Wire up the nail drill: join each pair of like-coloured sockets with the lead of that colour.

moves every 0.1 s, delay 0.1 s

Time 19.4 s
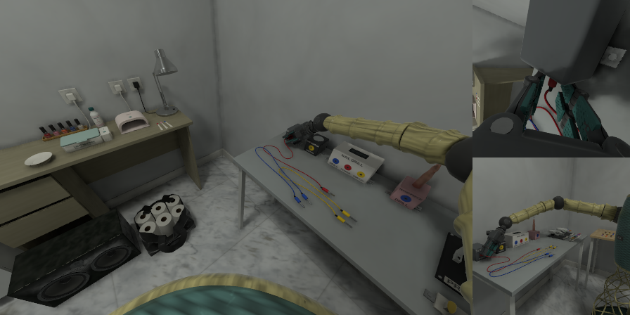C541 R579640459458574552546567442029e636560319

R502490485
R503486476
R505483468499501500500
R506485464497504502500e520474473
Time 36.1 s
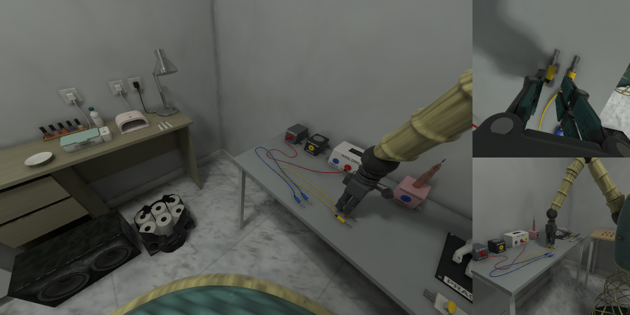C541 R606639344500600500420500441028e591475289

hold
hold
R503507503500506500500
R506513506501512500500e504510511
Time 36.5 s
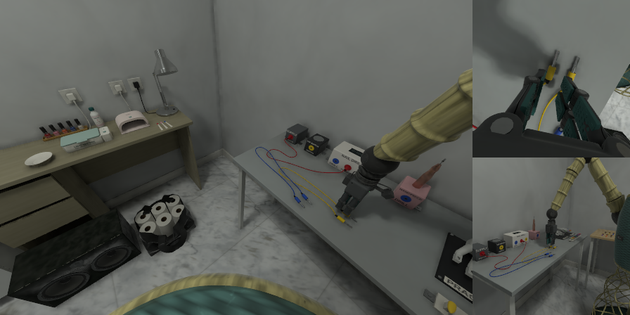C541 R607640345500600500417500444028e591476291

R505516505501514500500
R502514502500513501500
R499511500500508500500
R499508500
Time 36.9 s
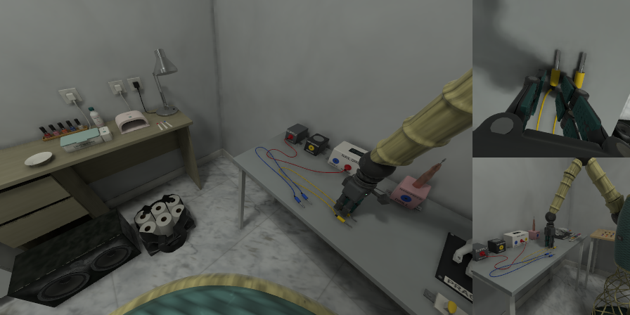C541 R608645346499600500409499458028e592479295

R500505500
hold
R500501499500500500472
hold
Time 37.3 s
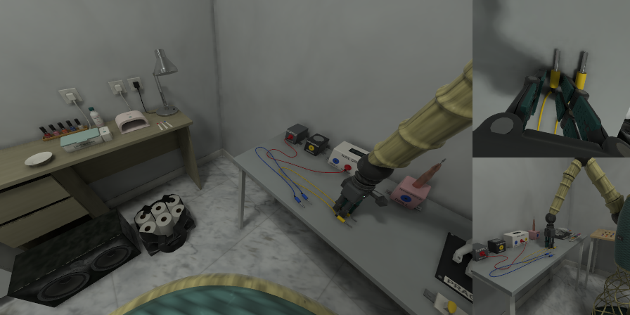C541 R608647346500600500409500459028e592481297

hold
R500501500
hold
hold
R499495501
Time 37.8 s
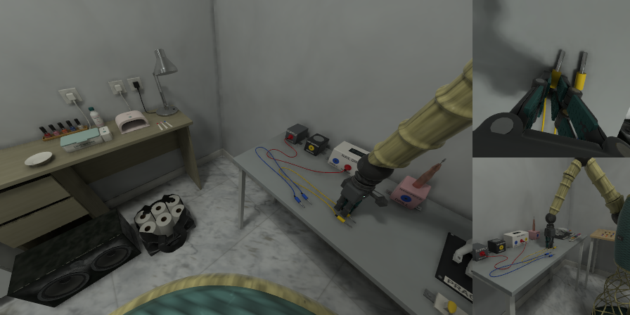C541 R608647346500600500409500459012e591481297

R498489503501498500500
R493481511501494501500
R488475520501489501500
R484477527505483503500
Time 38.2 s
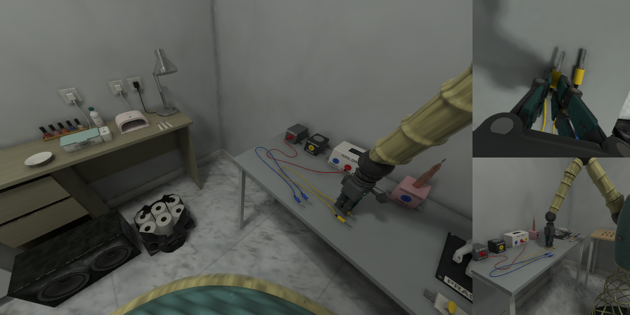C541 R606641349499600501411500454012e590477293

R481481531509478505500
R481484533513475507500e549505477
R482487533516474507500e560512476
R483489533518474507500e561518479
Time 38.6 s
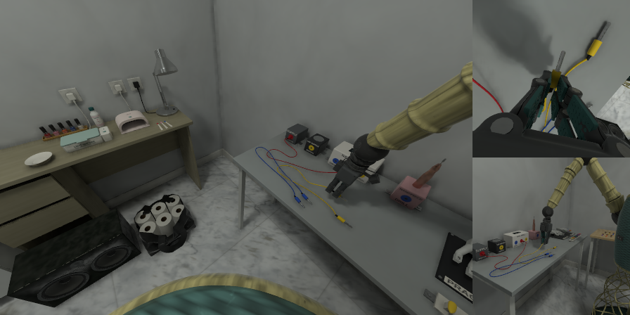C541 R599634361492599511428502430012e601477287

R483491532519474506500e560525482
R484494532521475504500e558531485
R486496532522476503500e557537488
R488498533522477502500e555543492
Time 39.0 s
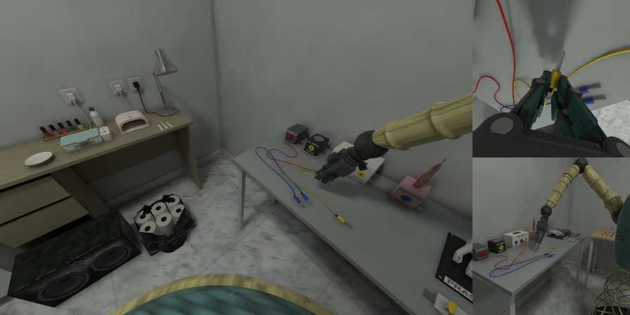C541 R592630375476592532460520411012e625487280

R490501533523477500500e552549495
R491504533522478497500e544549500
R493505533520479495500e534547505
R494507535517480492500e521541513
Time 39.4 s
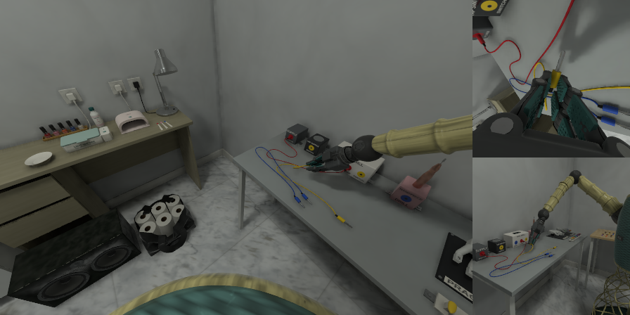C541 R586630392462578550495552415012e648511280

R496509536514480489500e511535518
R499511536512480487500e507533520
R503512537511482487500e507536520
R508512537509486489500e507537518
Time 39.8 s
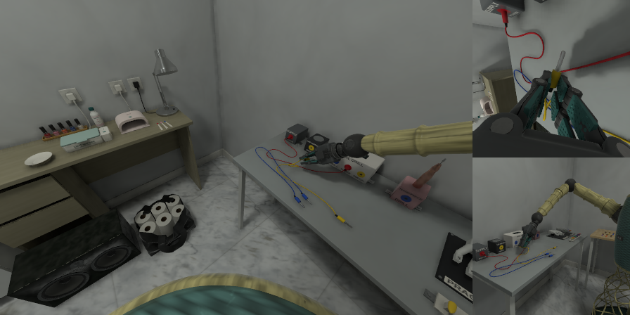C541 R586634407459574553530566431012e652526288

R511511535506489492500
R513510529504494495500
R513508523502498498500
R510505515
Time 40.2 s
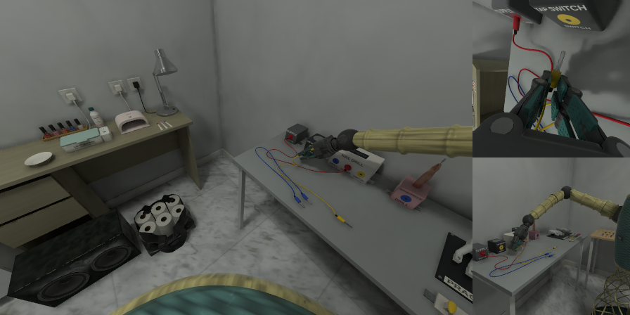C541 R590638420459575553545567441012e654537293

R508503508501500500500
R504501503
hold
hold
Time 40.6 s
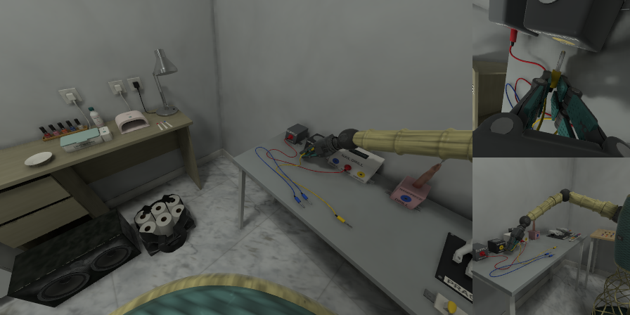C541 R594640425459574553546567442012e655542295

hold
hold
hold
R500499501
R501499503
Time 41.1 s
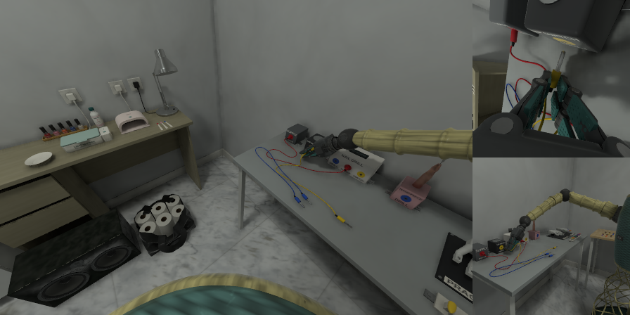C541 R594640425459574553546567442012e655542295

R501499504
R502500504
R503500504
R503499503
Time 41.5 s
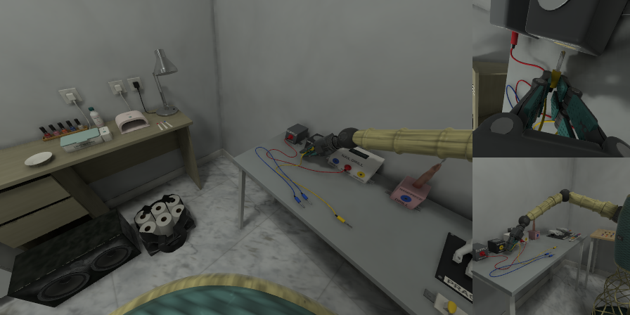C541 R595640426459574553546567442012e655544295

R503499503
R504500503
R504500503
R505499503
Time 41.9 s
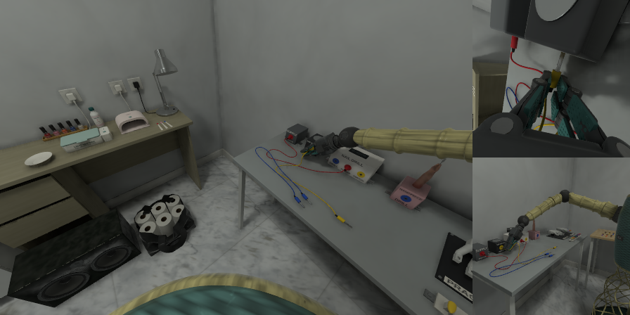C541 R596640428459574553546567442012e655545295

R504499503
R504500503
R504500503
R505499504
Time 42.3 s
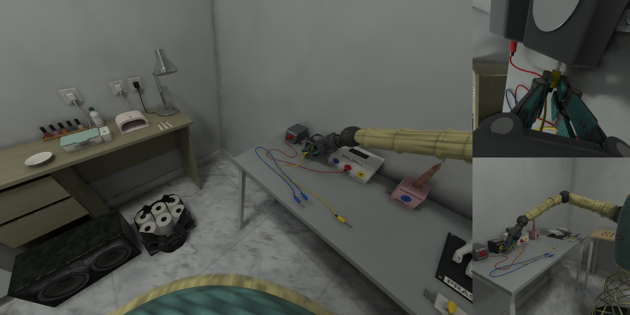C541 R598640429459574553546567442012e656546296

R505500504
R505500504500500500500
R505500504
R507500506
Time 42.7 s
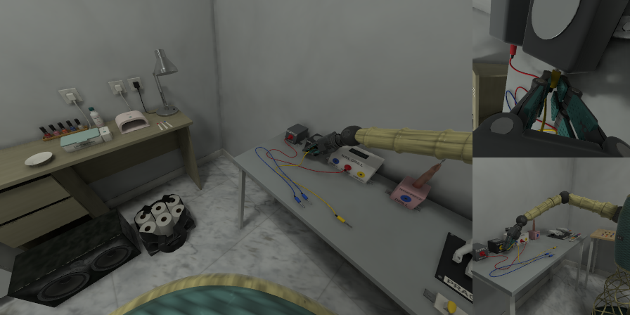C541 R599640430458574552546567442012e656548296

R508500506
R507500506
R507500506
R507500505
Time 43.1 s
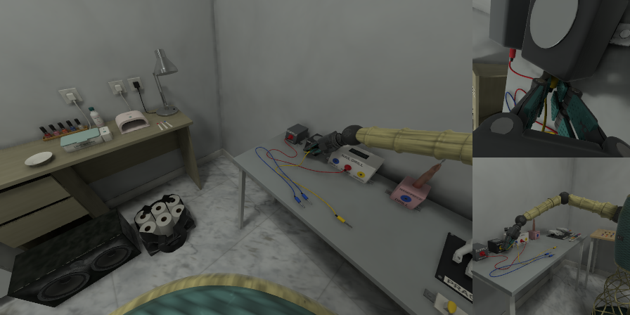C541 R601640432458574552546567442012e656549296

hold
hold
R504500503
R502500502
R501500500
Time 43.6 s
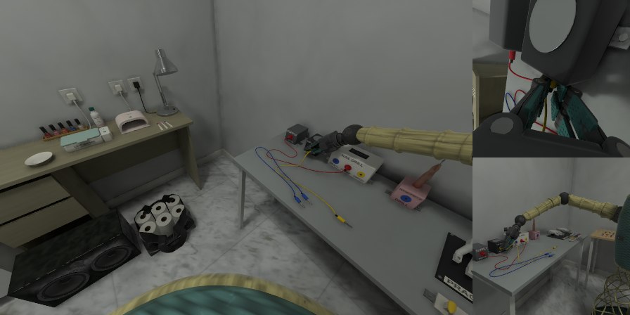C541 R602640432458574552546567442012e656550296

R499500499e501499498
hold
hold
R499499499499500500516
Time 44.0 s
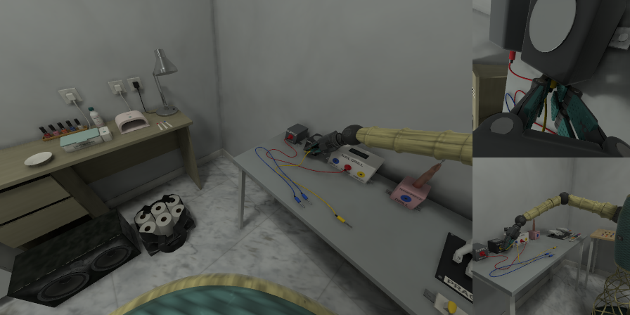C541 R601640432459574553546567442012e656549296

hold
hold
hold
R500500499
R500496495
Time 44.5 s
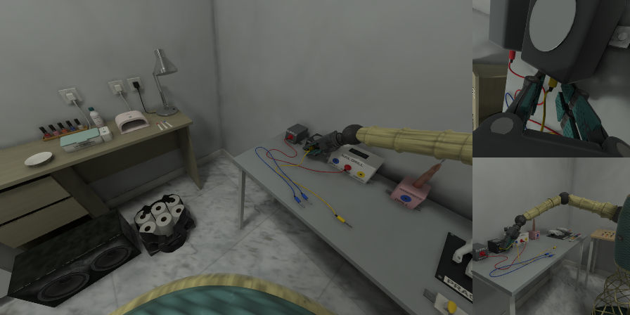C541 R601640432458574552546567441029e656549296

R500492489
R500487479
R500483469500501500500
R500483462499503501500e512476470
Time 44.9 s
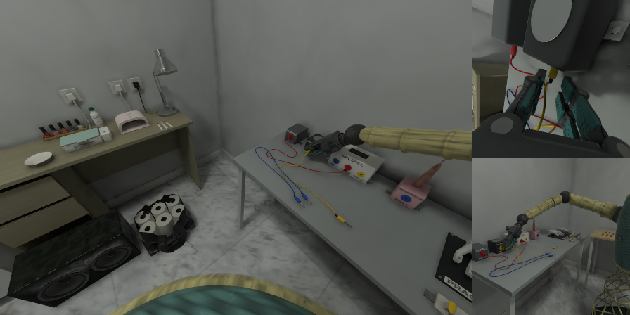C541 R601636425459574553546567441029e659542289

R499485459497505504500e511476468
R499489458494510508500e507474470
R499492457490515511500e504472471
R498493456489518513500e501470472
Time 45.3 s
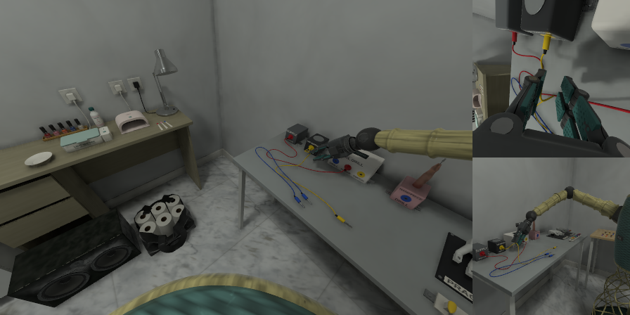C541 R601630409459574553535567435029e662533278

R498494456488520514500e499469472
R498497456486521513500e492465478
R497498456484521510500e483458484
R496499456480521506500e469447493
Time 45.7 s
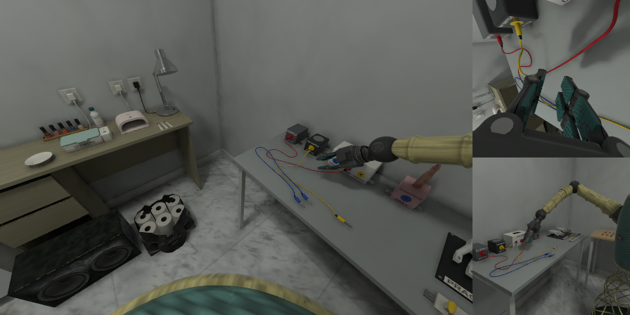C541 R600628390460575553500558418029e661519267

R497501455477522503500e455440502
R498502456476523501500e445439509
R499503456477524499500e439444512
R499505455478525497500e434449516
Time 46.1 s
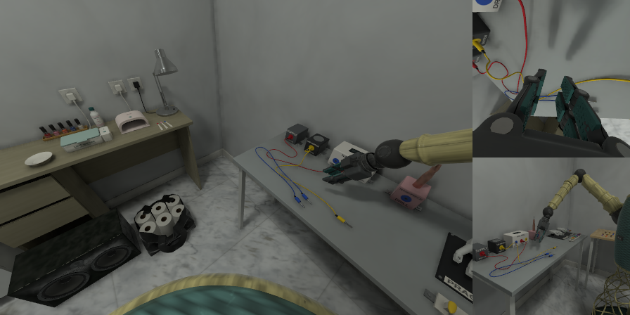C541 R600629368471588537464526410029e638490266

R498507455478526496500e431456519
R498509457479526494500e428464524
R498511459481524493500e427473528
R498513466484519492500e433483532
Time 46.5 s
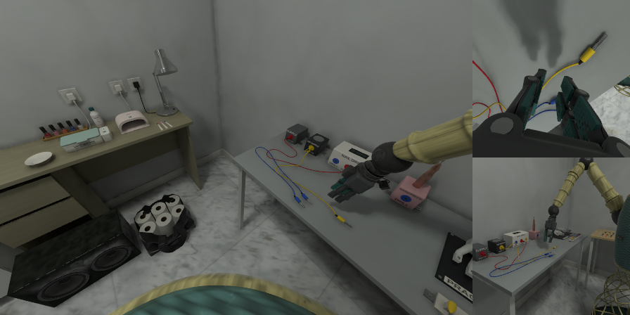C541 R599631351486597519436506423029e616476272

R499515475486514491500e443494533
R499514486490508493500e461501527
R499510494e480503517
R500505498498500499500e492502508
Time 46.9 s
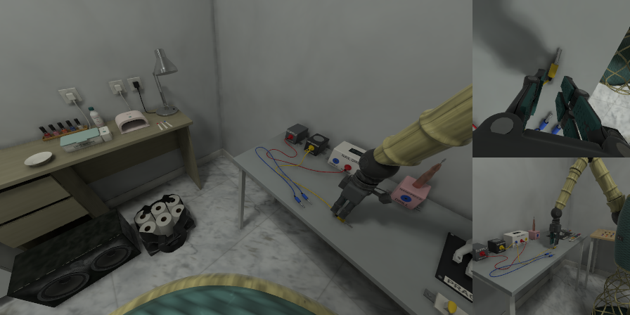C541 R599637339499600501421500439029e594472284

Re498501503
hold
hold
R501506502500504500500
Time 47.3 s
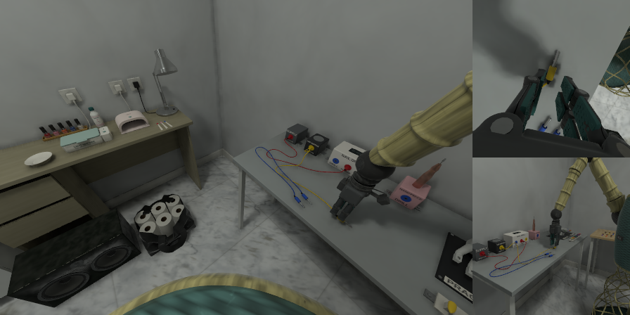C541 R599639338500600500421500439029e591473286

R502513503501509500500
R502516504500511500500
R502514503500510500500
R502511501501506500500
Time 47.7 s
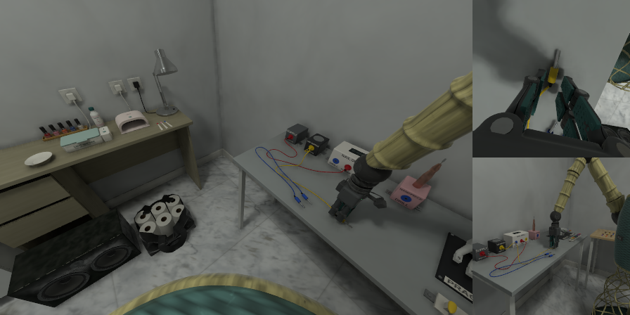C541 R599644340500600500414500449029e590477292

R501508500
R499505500
R499502500
hold
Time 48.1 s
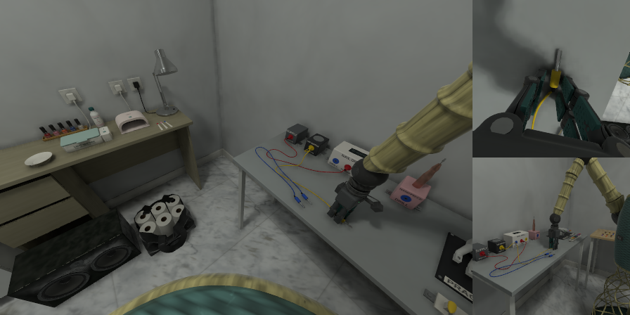C541 R600647340500600501412500452028e590479294

R500501500500500500472
hold
hold
hold
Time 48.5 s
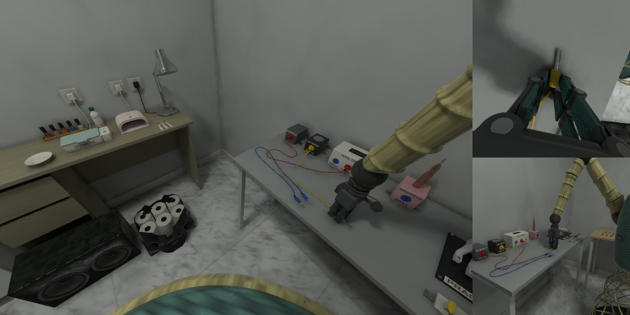C541 R600647340500600500412500453013e590479295

hold
hold
R500496500
R500491500500498500500
R499482502501493500500
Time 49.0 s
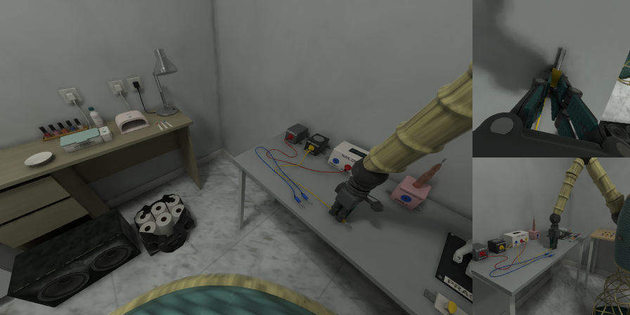C541 R600646340500600501413500451012e590477293

R500476505502487501500e514488475
R502474509506481504500e537491464
R505476513511476507500e558497456
R508480516514474508500e566506455
